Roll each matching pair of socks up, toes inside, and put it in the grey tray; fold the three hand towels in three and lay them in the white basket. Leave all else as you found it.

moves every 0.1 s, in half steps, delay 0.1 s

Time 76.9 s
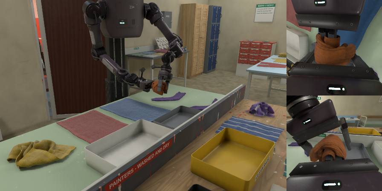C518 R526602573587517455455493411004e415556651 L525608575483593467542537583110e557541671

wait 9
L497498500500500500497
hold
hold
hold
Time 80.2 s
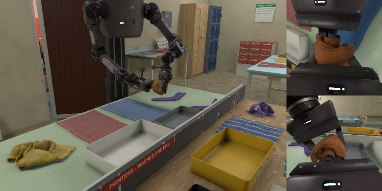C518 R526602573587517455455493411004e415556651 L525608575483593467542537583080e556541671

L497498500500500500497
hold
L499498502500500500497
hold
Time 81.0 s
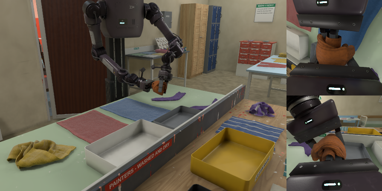C518 R526602573588517455455493411004e415556651 L525607574483593467542537583069e556541671

L499500504500500500497
hold
L499500504501502498497
hold
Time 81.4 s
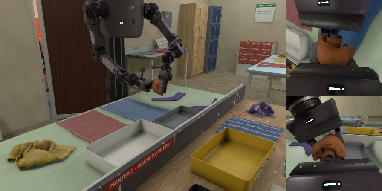C518 R526602574588517455456493411004e415556651 L525607574483593467542538583065e556541671

L499500504500500500497
hold
L501502506501500498497
hold
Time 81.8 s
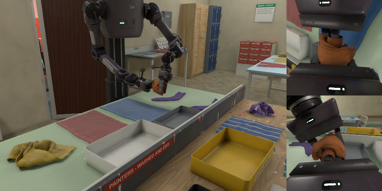C518 R526602574588517455456493411004e415556651 L525607574482593467542538583061e556541671

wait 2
L498500506
L499500504
L498500503500502500497
L499500502
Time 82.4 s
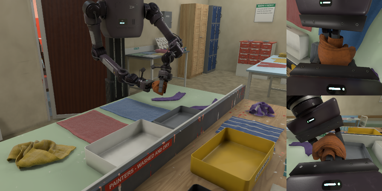C518 R526602574588517455456493411004e415556651 L525607574483593467542537583059e556541670

L499498502
L497498500
L497498500498500499497
hold
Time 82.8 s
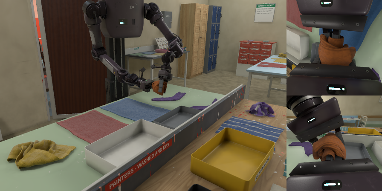C518 R526602574588517455456493411004e415556651 L524607573482593467542537583055e556541670

L498498503500500500497
hold
L499500502500502500497
hold
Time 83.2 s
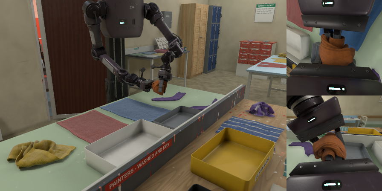C518 R526602574588517455456493411004e415556651 L524607573482593466542538583051e556541670

L499500504501500498497
hold
L499500504500500500497
hold
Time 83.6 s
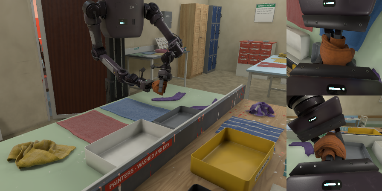C518 R526602574588517455456493411004e415556651 L524607573482593467542538583048e556541669

L501500506501502498497
hold
hold
R495498496500502500510e493504490 L499502504500500500500
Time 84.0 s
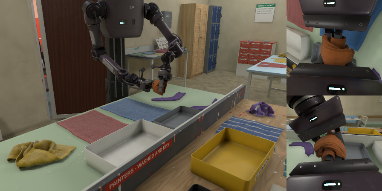C518 R526602574588517455456493411004e415556651 L524606573482593467542537582047e556541669

R497498500500502500508e489504487
L501500506
R499496502
L499500504
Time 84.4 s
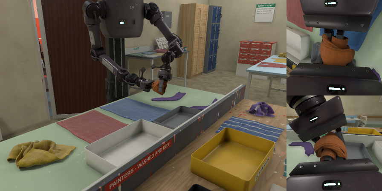C518 R527602574587517455455493411008e414556650 L524607573482593467542537583049e556541669

R497498500501500498500
hold
L499500502498500499508
R494496501
R493496503
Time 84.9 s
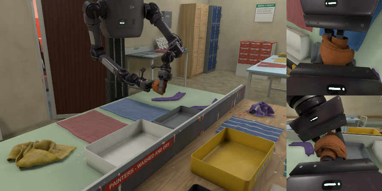C518 R527602574587517455455493411008e414556650 L524607573483593467542537583049e556541669

R489496505
R486494505
R485494507
R483494507
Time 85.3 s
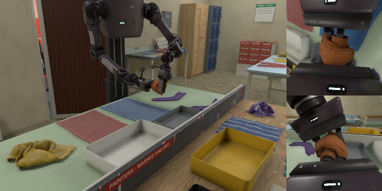C518 R525602575587517455455493411009e413556651 L524607573482593467542538582049e556542669

R481494509
R480496508
R480496508 L502500501500500500508
R481496509
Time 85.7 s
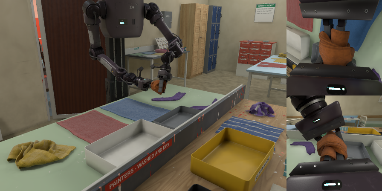C518 R523601576588517455455493411011e410555653 L524607573482593467542538582047e556542670

R483496507 L499498502500500500508
R487496508
R491498506
L497498500500500500497
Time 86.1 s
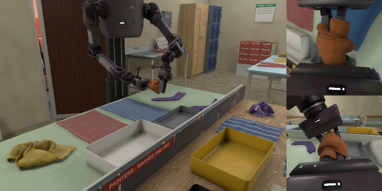C518 R519600578587517455455493411012e408554655 L524607573482593467542538582045e556541670

hold
L499498502498500499497
hold
L499500502500500500497
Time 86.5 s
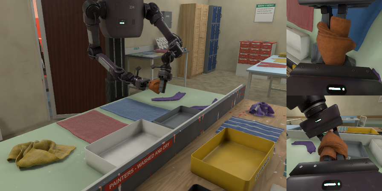C518 R519600578587517455455493411012e408554655 L524607573482593467542538582039e556541670

hold
L497498500500500500497
hold
L497498500500500500497
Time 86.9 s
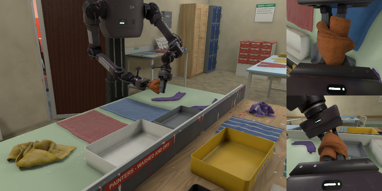C518 R519600578587517455455493411012e408554655 L524607573482593467542538582033e556541670

L497498500500500500540
L497498500500500500540
L499498502500500500540
L499498502500500500540
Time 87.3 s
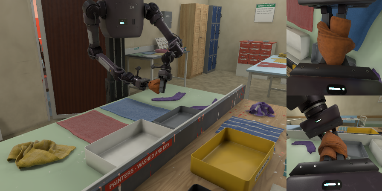C518 R519600578587517455455493411012e408554655 L524607573482593467542538582034e556541670

L499498502500500500527
hold
hold
hold
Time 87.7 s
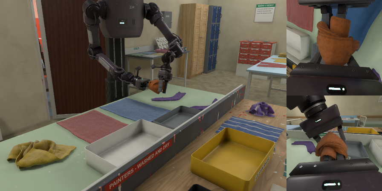C518 R519600578587517455455493411012e408554655 L524607573482593467542538582074e556541670

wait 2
R499498502
R503498500
R507500497
R509502494
R509502494
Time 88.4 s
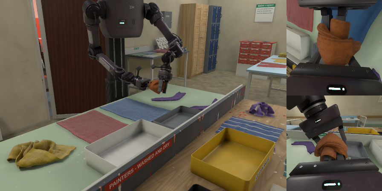C518 R520600578587517455455493411012e409555655 L524607573482593467542538582075e556541670

R509500494
R508500496
R506500499
R503500500
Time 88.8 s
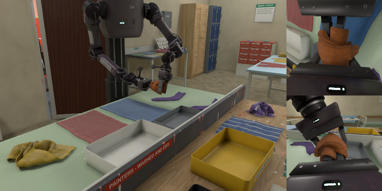C518 R523601576587517455455493411012e411555653 L524607573482593467542538582075e556541670

hold
hold
hold
L497500500500500497494
hold
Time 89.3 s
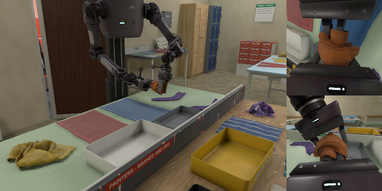C518 R523601576587517455455493411012e411555653 L524607573482593467542538582075e556541670

L496498502500500500500
hold
L499498502500500500494
hold
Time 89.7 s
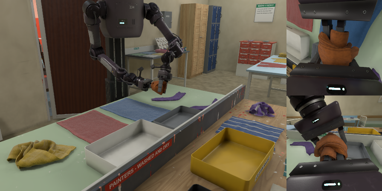C518 R523601576587517455455493411012e411555653 L524607573483593467542538582069e556542670

L499498502500500500494
hold
L497498500500500500494
hold
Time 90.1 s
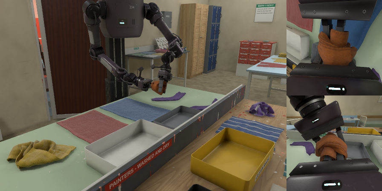C518 R523601576587517455455493411012e411555653 L524607573482593467542538582057e556541670

L499500502500500500494
hold
L500500503500500500494
hold
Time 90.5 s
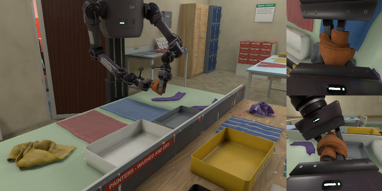C518 R523601576588517455455493411010e411555653 L524607573482593467542538582047e556542670

L499500502501500498494
hold
hold
hold
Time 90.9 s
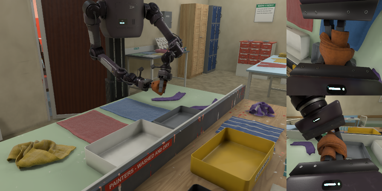C518 R524601576588517455455493411008e411555653 L524607573482593467542537582043e556541669

R494496501 L499500504500500500494
R493496503
R492496501 L500500503
R492496501 L500500503501500498504
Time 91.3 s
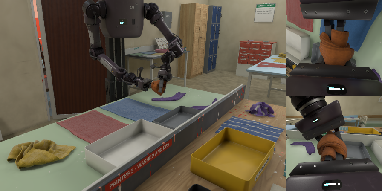C518 R523601576588517455455494411007e411555653 L524607573482593467542538582042e556542670

R492496501
R490498503
R490498503
R492496501 L502500501498500499504
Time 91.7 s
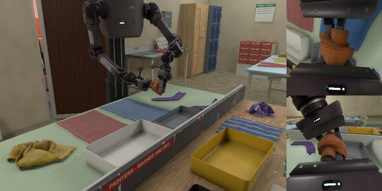C518 R523601577588517455456493411008e411555653 L524607573482593467543537583041e556542669

R493496500 L502500501498500499504
L498502503500500500504
L495500504500500500504
L496498502500500500504
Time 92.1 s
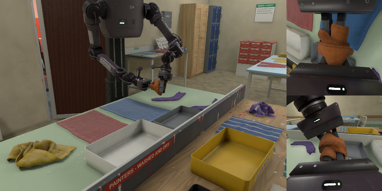C518 R522601577587517455455493411011e410555654 L525607573483593467542537582029e556541669

L496498502500500500504
L494498501500500500504
L494498501500500500504
L494498501500502500504
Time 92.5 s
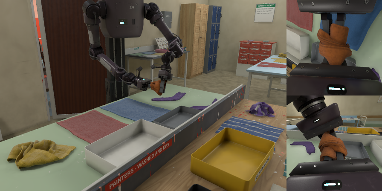C518 R521601576587517455455493411011e410555654 L525607573483593467542537583019e556541670

L494498501500502500504
L494498501500500500504
L494498501499500502504
L494498501499500502504e505496496
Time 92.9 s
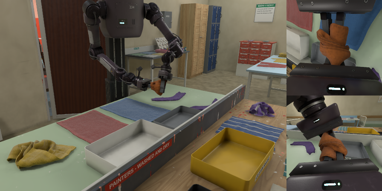C518 R521601576587517454455493411011e410555654 L525607573483593467542537583010e556541669

L494498501500500500504
L494498501500500500504
L493498503
hold
R500498503500500500508
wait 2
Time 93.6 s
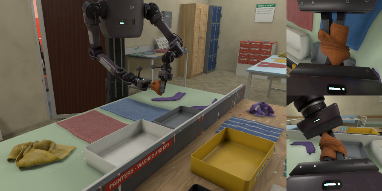C518 R521601577587517455455493411011e410555654 L525607573483593467542538583008e557541669

hold
R500498500 L493498503500500500504
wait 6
R497498500
R495498504
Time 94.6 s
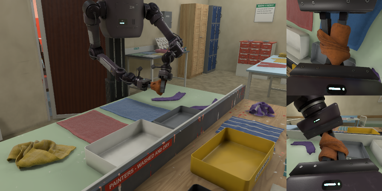C518 R521601577587517455455493411018e410555654 L525607573483593467542537583008e557541669

R492498504
R491498506
R489496505
R488496506
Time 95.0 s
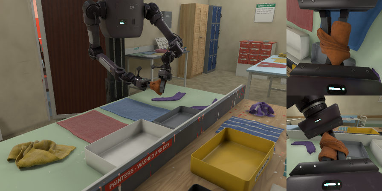C518 R520601578587517455455493411019e409555655 L524607573482593467542537583008e557541669

R488498506
R488498506
R488496506
hold
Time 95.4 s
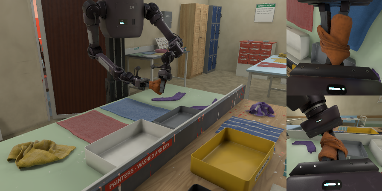C518 R518600579587517455455493411019e407554656 L524607573482593467542537583008e556541669

hold
R496498502
hold
R497500500
hold
R497498500
hold
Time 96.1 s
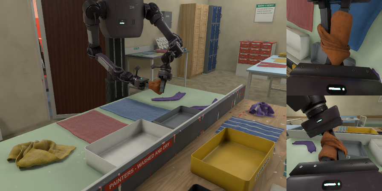C518 R518600579587517455455493411019e407554657 L524607573483593467542537583008e556541669

R497498500500500500492
R500500500
R501500498
R504500498
R507500497
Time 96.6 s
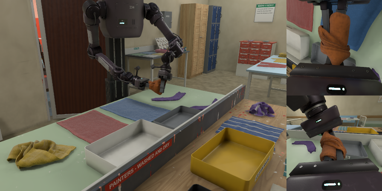C518 R518600578587517455455493411011e407554657 L524607573483593467542537583008e556541669

R510500497
R511500495
R509500494
R508500496
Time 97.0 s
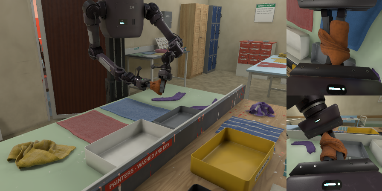C518 R520601577587517455455493411011e409555655 L524607573483593467542537583008e557541669

R506500499
R504500498
L494498501
L494498501
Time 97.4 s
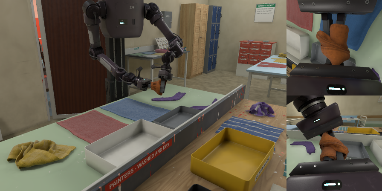C518 R522601577587517455455493411011e410555654 L525607573483593467542537583008e557541669

R500498500
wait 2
L493498503500502500540
L493498503500502500540
L493498503500502500540
L494498501500500500540
L494498501500500500540
L494498501500500500540
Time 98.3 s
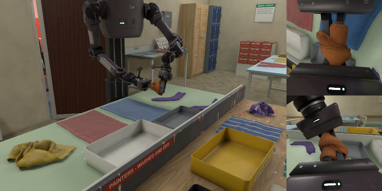C518 R522601576587517454455493411011e410555654 L525607573483593467542537583025e557541669

L496498502498500499531
hold
L498500503500500500500
L497498500
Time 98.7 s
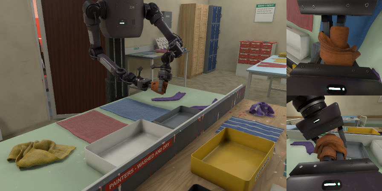C518 R522601576587517455455493411011e410555654 L524607573483593466542538583070e557541670

L497498500
hold
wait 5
R503500500
R505500496
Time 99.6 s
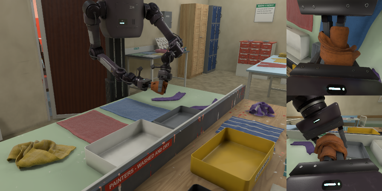C518 R522601576587517455455493411011e410555654 L524607573483593467542538583070e556541669

R505500496
R504500498
R504498498
R503498500
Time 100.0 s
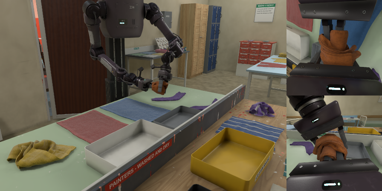C518 R523601576587517455455493411011e412555653 L524607573483593467542538583070e556541669

hold
hold
L499498502500500500490
L499498502500500500490
L497498500500500500490
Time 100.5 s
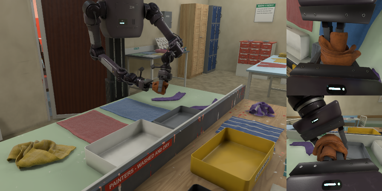C518 R524601575587517455455493411011e412556653 L524607573483593467542538583070e556541669

hold
L497498500500500500490
L499500502500500500490
L499500502500500500490
L498498503500500500490
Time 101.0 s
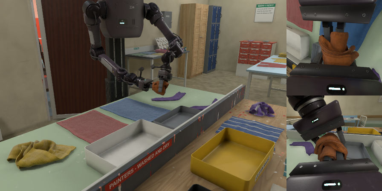C518 R524601575587517455455493411011e412556653 L524607573482593467542538583060e556541669

L496498502500500500490
L498500503500500500490
L499500502500500500490
R497498498500500500503 L499500502501500498490
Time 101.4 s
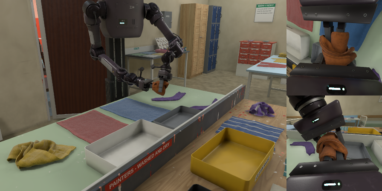C518 R524601576588518455455493411010e412555653 L524607573482593467542538583048e556541669

R497498498498500499503 L499500504501502498490
L499500504500502500490
R497498498500502500500 L499500504500500500490
L499500504500500497490
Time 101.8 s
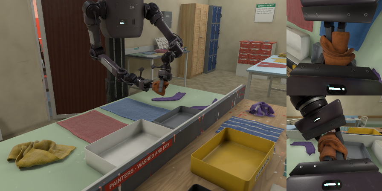C518 R524602576588517455456493411007e412556652 L524607573482593467542538582041e556541669

L499500504500500497490
L499500504500500500490
hold
hold
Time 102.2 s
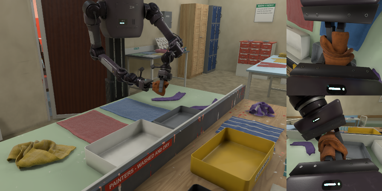C518 R524601576588517455455494411006e412555653 L524607573482592466542538582040e556541670

hold
hold
L499500504501502498490
L499500504501502498490
L499500504501500498490
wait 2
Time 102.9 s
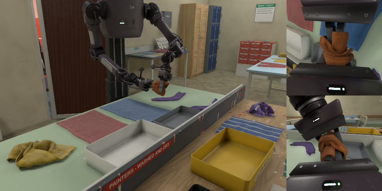C518 R524601576588517455455494411005e412555653 L524607573482592466542538582038e556541669

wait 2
R494496498
R493496500
R493496500
R490496500
hold
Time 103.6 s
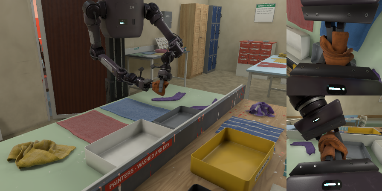C518 R524601576588517455455494411005e412555653 L524607573482592466542538582038e556541670

R490496500
R489496502
R489496502
R488496503
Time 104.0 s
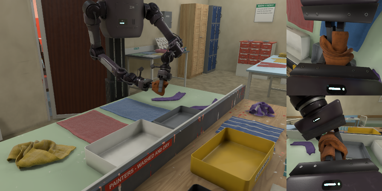C518 R523601576587518455455493411005e412555653 L523606573482593467542538582038e556541669

R485496504
R485496504 L507502500
R485496504
R485496504
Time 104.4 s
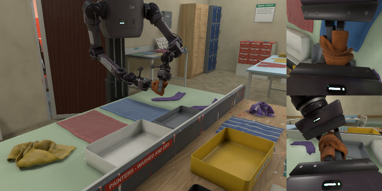C518 R523601577587518455455493411005e411555654 L523606573482593467542538582037e556541669

hold
L501502506500500500490
L499498502500500500490
R499498502 L497498500500500500490
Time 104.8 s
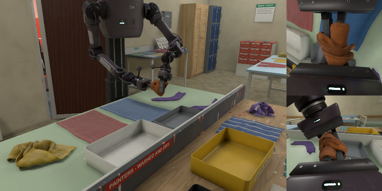C518 R521601577587518455455493411011e410555655 L524607573483593467542537583029e556541669

L497498500500500500490
hold
L497498500500500500490
L497498500498500499490
